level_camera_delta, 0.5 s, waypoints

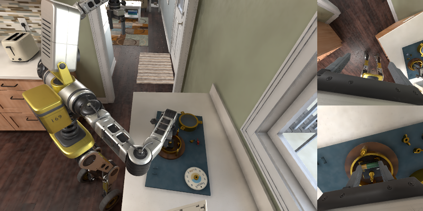R 90 792 539, 0 100 0, 11 0 99, 48. L -236 381 1070, 0 100 0, 74 0 -67, 110. Base. Camera 846, 4 69 72, 100 -6 0

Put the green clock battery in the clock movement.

R499504500500500500510 L500500500
